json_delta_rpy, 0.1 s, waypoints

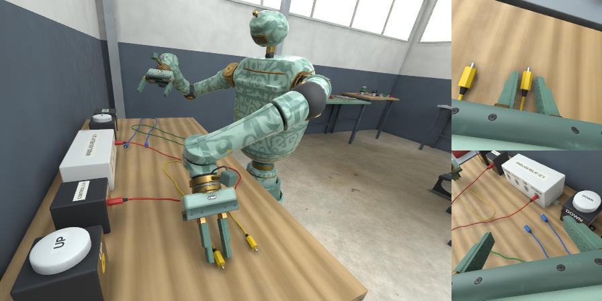R 531 -232 213, 58 58 -57, 71 -71 1, 110. L 635 467 18, 14 67 -73, 98 -19 1, 26. Base. Camera 821 693 369, -56 -72 -40, -81 58 10

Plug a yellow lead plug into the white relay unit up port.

{"right": {"position": {"x": 0.3, "y": -0.3, "z": -0.2}}, "left": {"position": {"x": -0.6, "y": -1.0, "z": 0.0}, "rotation": {"roll": -0.3, "pitch": 0.3, "yaw": -0.7}}, "base": {"forward": -0.3, "left": 0.1, "turn_left": 0.0}}
